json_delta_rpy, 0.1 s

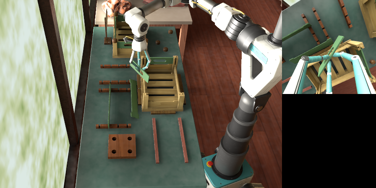R 427 -459 150, -3 -2 -100, -97 -24 3, 17, tips 0 -4 197, 17 11 199, -17 11 200. Base. Camera 949 829 1328, -27 -65 -71, -93 36 2

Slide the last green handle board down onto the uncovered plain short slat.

{"arm": {"position": {"x": -6.3, "y": 23.5, "z": 7.9}, "rotation": {"roll": -0.3, "pitch": 0.4, "yaw": 6.6}, "grip": 0.08}}
